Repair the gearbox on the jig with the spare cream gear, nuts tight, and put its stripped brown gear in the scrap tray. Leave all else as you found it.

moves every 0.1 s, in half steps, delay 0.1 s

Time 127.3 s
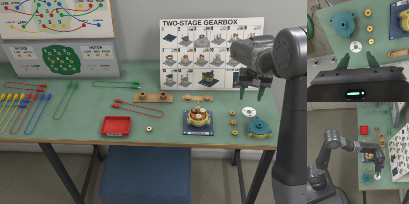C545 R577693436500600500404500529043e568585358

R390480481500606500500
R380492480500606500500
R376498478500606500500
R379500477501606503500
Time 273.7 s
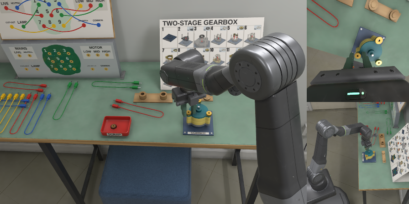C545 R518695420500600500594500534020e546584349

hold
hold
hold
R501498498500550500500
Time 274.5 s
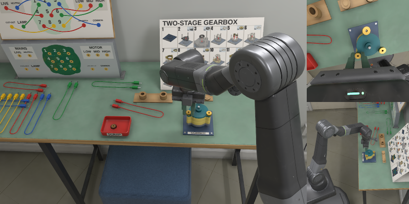C545 R518695420500600500589500455019e546584349

R501498498500620500500
R503498499500620500500
R503498499500620500500
R503498499500620500500
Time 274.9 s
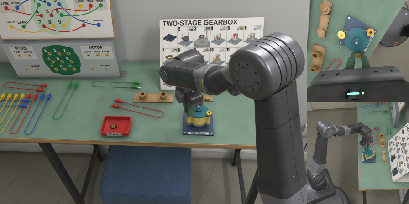C545 R518695421500600500520500402019e546584349

R501498498500620500500
R501498498500618500500
R501498498500618500500
R501498498500620500500
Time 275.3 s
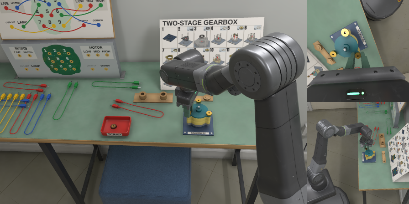C545 R518695421500600500445500416019e546584349

R501498498500620500500
R501498498500620500500
R502498496500620500500
R502498496500618500500
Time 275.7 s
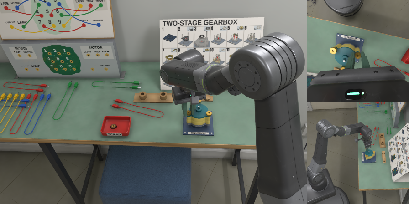C545 R518695421500600500400500492019e546584349

R501498498500618500500
R501498498500620500500
R501498498500620500500
R501498498500620500500
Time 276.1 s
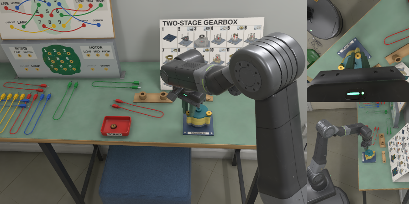C545 R518695420500600500440500580019e546584349

R501498498500620500500
R501498498500618500500
R501498498500610500515
R501498498500570500508
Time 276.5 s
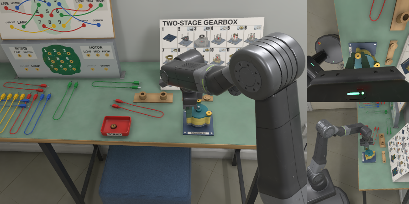C545 R518695420500600500513500599019e546584349

R501498498500526500500
hold
hold
hold
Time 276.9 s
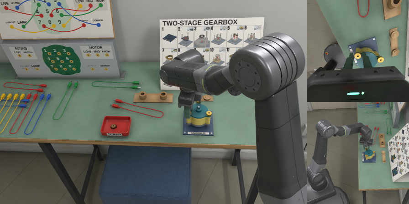C545 R518695420500600500533500594027e546584349

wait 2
R503500499500450500500
R503498499500400500500
R501498498500382500500
R501498498500380500500
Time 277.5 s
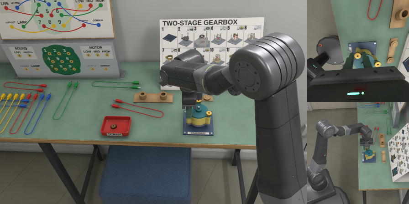C545 R518695421500600500497500600027e546584349

R501500498500380500500
R501498498500380500500
R501498498500382500500
R501498498500382500500
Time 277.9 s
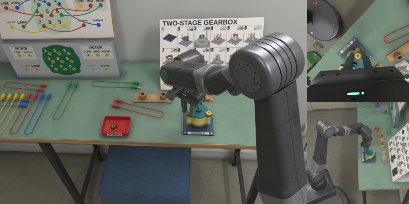C545 R518695421500600500414500551027e546584349

R501498498500380500500
R501498498500380500500
R501498498500380500500
R503500499500382500500
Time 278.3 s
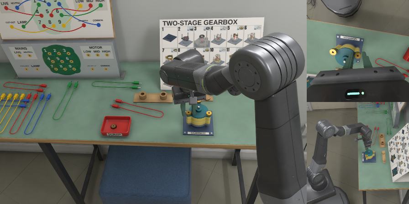C545 R518695421500600500403500475027e546584349

R503500499500382500500
R502498496500380500500
R502498496500380500500
R501498498500380500500
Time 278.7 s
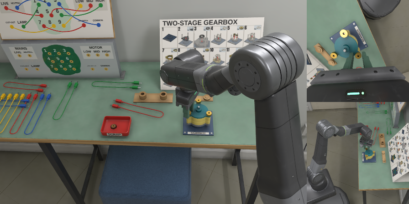C545 R518695420500600500470500405027e546584349

R501498498500382500500
R501498498500382500500
R501498498500380500500
R501498498500380500500
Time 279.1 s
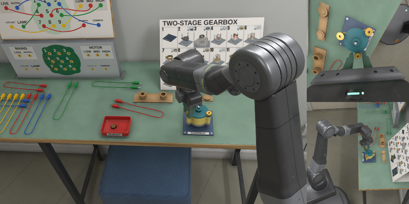C545 R518695420500600500556500417027e546584349

R501498498502380501500
R503500499502382501500
R503500499500382500500
R501498498500388500474
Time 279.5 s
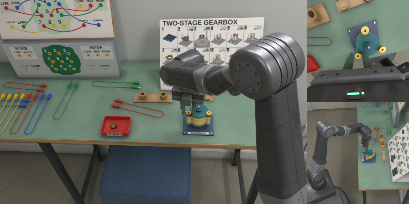C545 R518695421500600500600500492027e546584349

R501498498500430500500
R501498498500476500500
hold
hold
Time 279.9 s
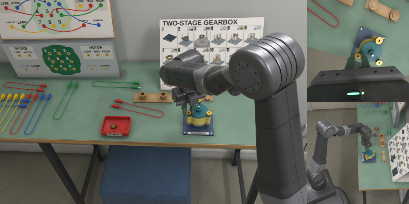C545 R518695421500600500594500534019e546584349

hold
R501498498500548500500
R501500498500596500500
R502500496500614500500
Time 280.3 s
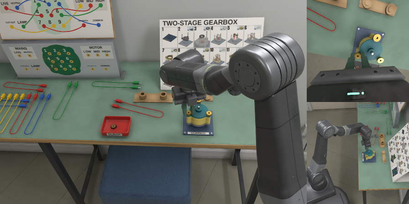C545 R518695421500600500600500499019e546584349

R502498496500616500500
R501498498500616500500
R501500498500616500500
R501498498500616500500
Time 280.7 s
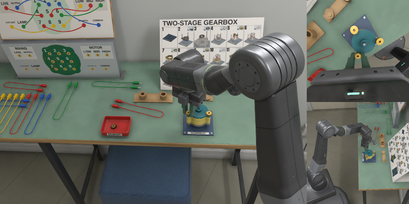C545 R518695420500600500564500423019e546584349

R501498498500616500500
R501498498500616500500
R501500498500616500500
R501498498500616500500
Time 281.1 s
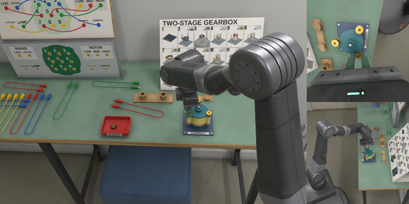C545 R518695420500600500492500400019e546584349

R500498500500616500500
R500498500500616500500
R501500498500616500500
R501500498500616500500
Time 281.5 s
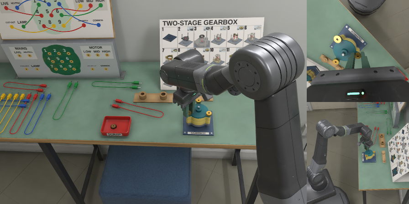C545 R518695420500600500419500442019e546584349

R501498498500616500500
R501498498500616500500
R503500499500616500500
R503500499500616500500
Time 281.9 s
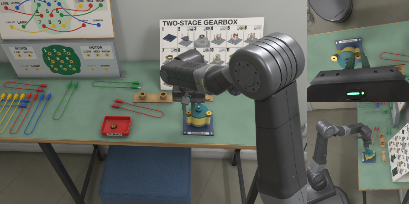C545 R518695421500600500406500535019e546584349

R503500499500616500500
R501500498500616500500
R501500498500616500500
R501500498500618500500
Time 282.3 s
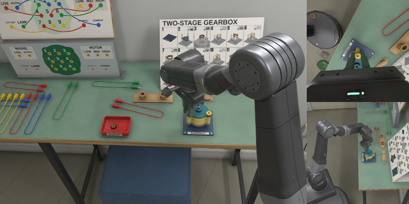C545 R518695421500600500465500594019e546584349

R501500498500618500500
R501500498500618500500
R501498498500612500500
R501498498500570500500
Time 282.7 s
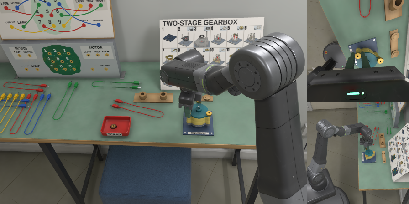C545 R518695421500600500548500588019e546584349

R501498498500526500500
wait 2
R504498497500502500514
R504498497500502500511
hold
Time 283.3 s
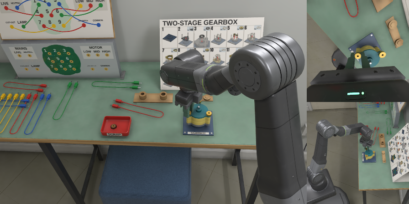C545 R518695421500600500557500582019e546584349

hold
R501498498
hold
hold
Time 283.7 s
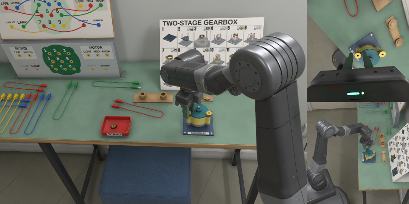C545 R518695420500600500558500582030e546584349

hold
R501486498500486500500
R501470498500468500500
R501446498502442501500
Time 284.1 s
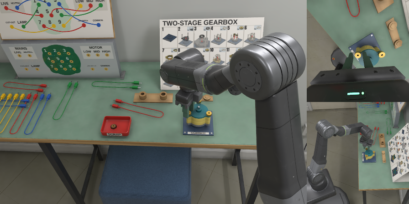C545 R518692421500600500548500588030e547583348

R503424499500416500540
R512408504500400500500
R523402512500392500500
R542406520500394500500
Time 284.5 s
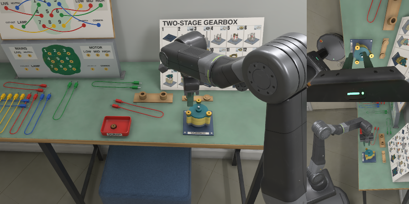C545 R519676421500600500490500599032e550581343

R552416525500406500500
R547438522500430500500
R533460515500456500500
R515482506500480500500
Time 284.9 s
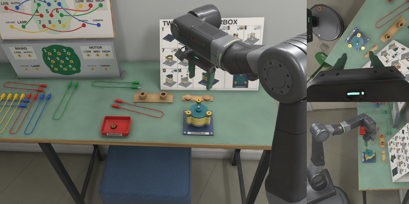C545 R530660427499600500432500573070e556579341

R504494502501494498500
hold
R501500498
hold
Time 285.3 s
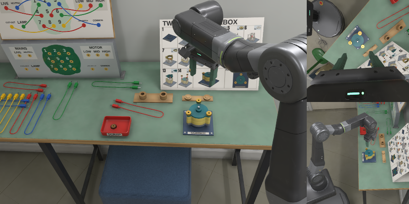C545 R530659427500600500430500571070e556579341

hold
hold
hold
hold
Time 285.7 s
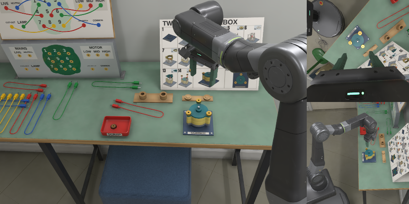C545 R530659427500600500430500571070e556579341

hold
hold
hold
hold
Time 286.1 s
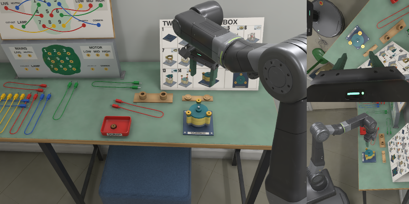C545 R530659427500600500430500571070e556579341

done
